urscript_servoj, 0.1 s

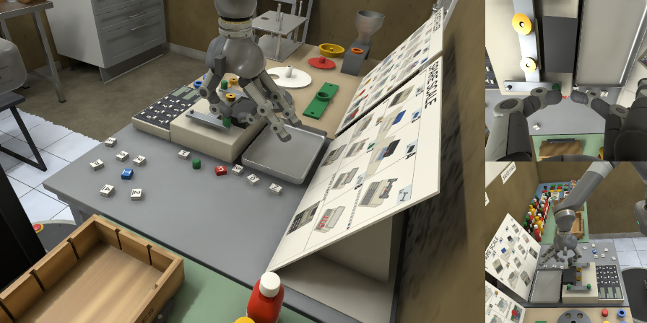R joints -38 37 -3 93 -15 56 17, 555 346 102, 5 0 -100, 100 6 5, 13, tips 0 -19 156, 30 125 157, 0 18 160, -30 124 157. Torso joints 768. Camera 847 -178 470, -35 69 -63, 86 50 7
servoj([-0.6574, 0.6478, -0.0485, 1.6180, -0.2541, 0.9705, 0.3033])
rq_move(233)
set_thumb([0.000, -0.019, 0.156])
set_index([0.030, 0.125, 0.157])
set_middle([0.000, 0.018, 0.160])
set_ring([-0.030, 0.124, 0.157])
set_torso([0.768])

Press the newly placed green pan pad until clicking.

servoj([-0.6563, 0.6692, -0.0481, 1.6214, -0.2471, 0.9412, 0.3136])
rq_move(231)
set_thumb([0.000, -0.020, 0.158])
set_middle([0.000, 0.018, 0.161])
set_ring([-0.030, 0.125, 0.157])
